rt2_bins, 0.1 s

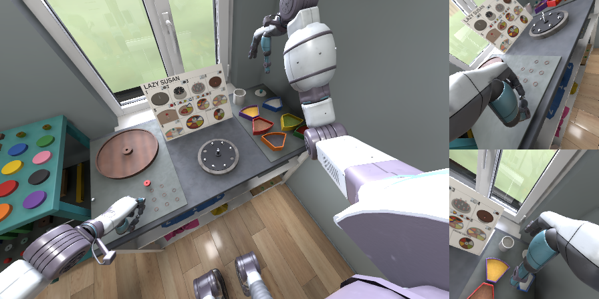R 808 -437 324, -1 0 -100, 100 0 -1, 119, tips 21 -14 152, 30 130 154, 6 130 155. L 423 251 35, -1 1 -100, -85 52 1, 2, tips 24 -41 133, 27 -73 135, 8 -54 86. Base. Head -22 56. Camera 201 -26 673, 51 -20 -83, -37 -93 0

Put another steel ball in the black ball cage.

0 128 128 128 128 128 128 0 128 128 128 128 128 128 128 128 128 137 114 130 129 128 138 255 128 128 128 128 128 128 128 128 128 128 128 128 128 128
